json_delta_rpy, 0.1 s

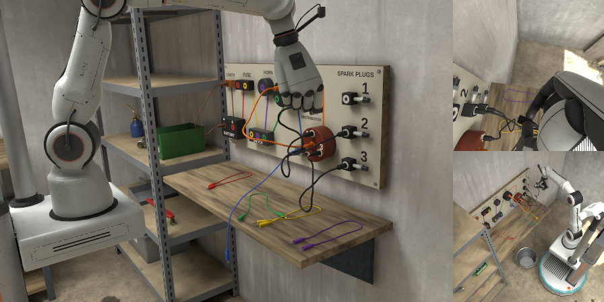R 659 -199 1122, 43 45 -78, -22 -79 -57, 0, tips 25 50 154, 26 79 156, 9 64 89, -14 61 79, -31 60 72. Base. Camera -118 -1049 1315, 49 83 -26, 85 -52 -7

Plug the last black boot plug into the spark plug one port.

{"arm": {"position": {"x": 15.1, "y": -1.1, "z": -1.1}, "rotation": {"roll": -1.9, "pitch": -1.3, "yaw": 2.3}}}
